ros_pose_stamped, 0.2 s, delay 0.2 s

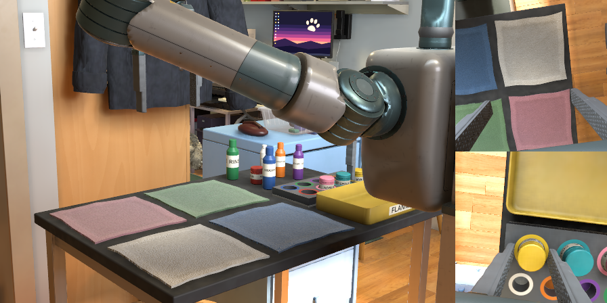R 487 -341 803, 0 0 -100, 3 100 0, 54. L 473 339 1074, 0 0 -100, 0 100 0, 128. Base. Camera -639 1108 1274, 75 -63 -22, -64 -77 1
right_pose: {position: {x: 0.4870, y: -0.3411, z: 0.8027}, orientation: {x: -0.014, y: -1.000, z: -0.001, w: 0.001}}
right_gripper: {position: 0.0541}
left_pose: {position: {x: 0.4726, y: 0.3393, z: 1.0738}, orientation: {x: 0.000, y: -1.000, z: 0.000, w: 0.001}}
left_gripper: {position: 0.1280}
base: {forward: 0.0000, left: 0.0000, turn_left: 0.000}

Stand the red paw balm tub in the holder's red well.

right_pose: {position: {x: 0.4873, y: -0.3410, z: 0.8439}, orientation: {x: -0.010, y: -1.000, z: -0.001, w: -0.005}}
left_pose: {position: {x: 0.4728, y: 0.3392, z: 1.0737}, orientation: {x: 0.000, y: -1.000, z: 0.000, w: 0.001}}
base: {forward: 0.0002, left: 0.0000, turn_left: 0.000}
